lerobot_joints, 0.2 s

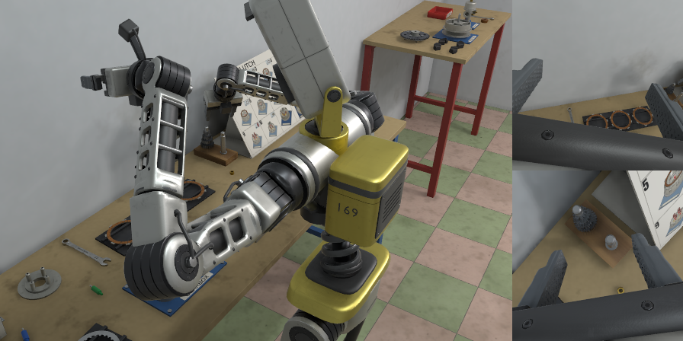R joints 61 43 -51 93 -143 98 68, 572 -327 186, 43 -33 -84, -60 -80 0, 70. L joints 32 104 30 127 -73 62 28, 344 260 571, 90 -31 -29, -36 -93 -11, 110. Torso joints 472. Base. Camera -391 888 956, 47 -70 -54, -83 -56 -1
{"right_j1.pos": 61.0, "right_j2.pos": 43.3, "right_j3.pos": -50.5, "right_j4.pos": 92.5, "right_j5.pos": -143.2, "right_j6.pos": 97.9, "right_j7.pos": 68.1, "right_grip.pos": 64, "left_j1.pos": 32.3, "left_j2.pos": 104.1, "left_j3.pos": 29.8, "left_j4.pos": 127.3, "left_j5.pos": -73.4, "left_j6.pos": 62.4, "left_j7.pos": 27.7, "left_grip.pos": 100, "t1.pos": 471.9, "forward.pos": 0.0, "left.pos": 0.0, "turn_left.pos": 0.0}

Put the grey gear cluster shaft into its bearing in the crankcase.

{"right_j1.pos": 62.7, "right_j2.pos": 41.3, "right_j3.pos": -52.1, "right_j4.pos": 82.6, "right_j5.pos": -142.9, "right_j6.pos": 89.8, "right_j7.pos": 61.0, "right_grip.pos": 49, "left_j1.pos": 32.3, "left_j2.pos": 104.3, "left_j3.pos": 29.8, "left_j4.pos": 127.2, "left_j5.pos": -73.3, "left_j6.pos": 62.4, "left_j7.pos": 27.6, "left_grip.pos": 100, "t1.pos": 471.2, "forward.pos": -0.2, "left.pos": -0.1, "turn_left.pos": 0.0}
